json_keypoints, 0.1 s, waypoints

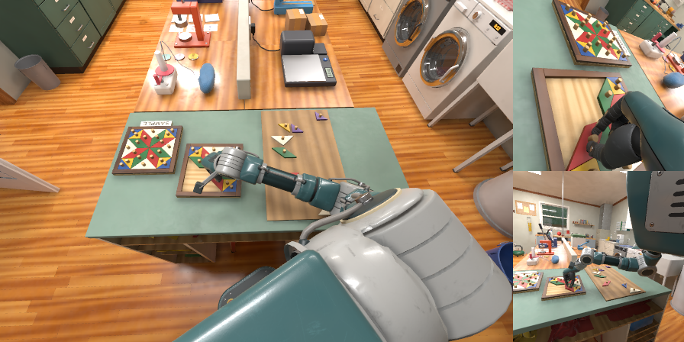R 482 -97 37, 0 -1 -100, 98 21 -1, 1, tips 15 34 125, 16 57 126, 7 44 68, -10 41 60, -21 40 55. Base. Head -32 60. Camera 109 -38 695, 42 -26 -87, -52 -85 0
{"arm": {"points": [482.9, -96.5, 157.0, 471.8, -99.4, 37.1, 492.8, -94.9, 37.0], "thumb": [15.1, 33.9, 124.5], "index": [16.2, 57.0, 126.2], "middle": [6.6, 43.8, 68.2], "ring": [-10.0, 41.2, 60.4], "little": [-21.2, 40.3, 54.6]}, "base": [0.0, 0.0, 0.000], "head": [-0.551, 1.052]}

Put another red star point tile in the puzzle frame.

{"arm": {"points": [482.4, -97.8, 156.4, 472.0, -100.6, 36.5, 491.6, -96.4, 36.4], "thumb": [16.1, 33.9, 124.5], "index": [16.2, 56.0, 126.2], "middle": [6.6, 43.7, 69.8], "ring": [-10.2, 40.6, 61.9], "little": [-20.8, 40.3, 54.5]}, "base": [0.1, 0.1, 0.000], "head": [-0.547, 1.050]}
